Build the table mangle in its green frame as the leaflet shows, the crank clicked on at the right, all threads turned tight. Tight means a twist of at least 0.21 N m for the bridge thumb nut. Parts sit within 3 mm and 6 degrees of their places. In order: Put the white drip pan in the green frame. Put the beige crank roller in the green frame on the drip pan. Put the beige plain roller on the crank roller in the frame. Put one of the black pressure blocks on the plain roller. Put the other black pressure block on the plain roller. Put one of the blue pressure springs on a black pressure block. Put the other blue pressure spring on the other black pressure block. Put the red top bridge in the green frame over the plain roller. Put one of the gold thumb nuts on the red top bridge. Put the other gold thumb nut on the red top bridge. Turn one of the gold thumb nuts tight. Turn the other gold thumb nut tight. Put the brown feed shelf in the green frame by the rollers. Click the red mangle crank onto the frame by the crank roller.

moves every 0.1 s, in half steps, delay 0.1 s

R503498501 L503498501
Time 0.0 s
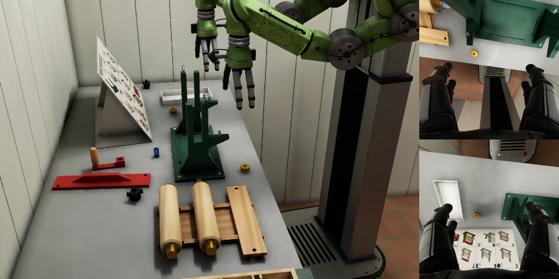C529 R497634635500600500524500403126t518426647i518574647m482574647r482426647e568599645 L520634559500600500476500597126t518574647i518426647m482426647r482574647e592597551

R503494501 L503494501
R502482499e500484500 L503484501e500484500
R502466499e500468500 L502468499e500468500
R503452501e500454500 L502452499e498458501
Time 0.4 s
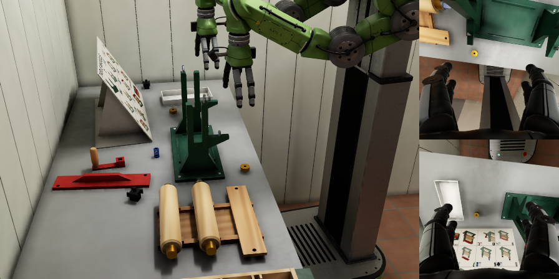C529 R496631635500600500523500403126t518426647i518574647m482574647r482426647e568597645 L520631559500600500476500597126t518574647i518426647m482426647r482574647e592596551

R503446501e500450500 L503446501e497456499
R503450501e500452500 L503448501e500454500
R503452501e500454500 L503452501e500454500
R503454501e500454500 L503454501e500454500
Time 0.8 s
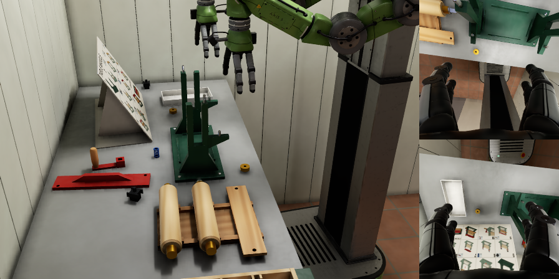C529 R497621635500600500524500403126t518426647i518574647m482574647r482426647e568587645 L520620559500600500476500597126t518574647i518426647m482426647r482574647e592586551

R502454499e500456500 L502454499e500454500
R502460499e500460500 L502460499e503454501
R503472501e500472500 L503474501e503468501
Re500490500 Le503486501
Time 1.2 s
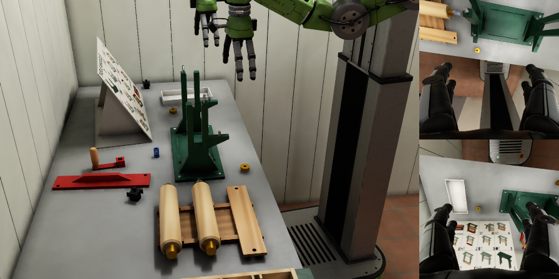C529 R497612635500600500523500403126t518426647i518574647m482574647r482426647e568577645 L520612559500600500476500597126t518574647i518426647m482426647r482574647e592576551

hold
hold
R482510509t500501500i500499500m500499500r500501500 L497512485
R463524520t500503500i500498500m500498500r500502500 L490522466
